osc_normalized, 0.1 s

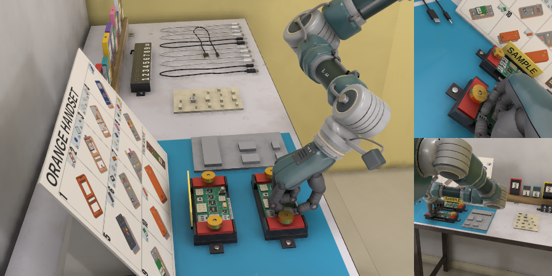R 426 86 20, 1 1 -100, 100 6 1, 1, tips 18 34 106, 18 56 108, 7 44 71, -10 40 63, -21 39 57. Base. Camera 631 740 616, -7 -84 -54, -100 9 -2

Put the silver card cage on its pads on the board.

[-0.003, 0.000, -0.002, 0.000, 0.000, 0.000, 1.00, 0.000, 0.000, 0.000, 0.000, 0.000, 0.000, 0.000, 0.000, 0.000, 0.000, 0.000, 0.000, 0.000, 0.000, 0.000, 0.000, 0.000, 0.000]
